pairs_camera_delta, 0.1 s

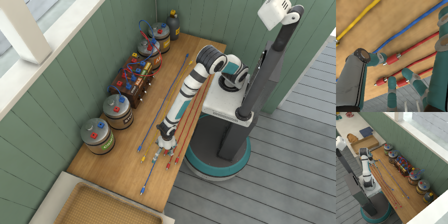R -11 223 1434, -5 58 81, 92 34 -19, 43, tips 0 -29 147, 107 -35 134, 17 23 147, -18 24 147, -107 -34 134. Base. Camera 1395, 0 -51 -86

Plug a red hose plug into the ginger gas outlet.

position x=+1 y=+15 z=+26 rotation rx=-0.4 ry=+0.1 rz=-0.1 grip=-8 thumb thumb_x=+0 thumb_y=+4 thumb_z=+0 index index_x=+6 index_y=-2 index_z=-5 middle middle_x=-3 middle_y=-4 middle_z=-1 ring ring_x=+3 ring_y=-4 ring_z=+0 little little_x=-6 little_y=-2 little_z=-5 | base forward=+0 left=+0 turn_left=+0.0
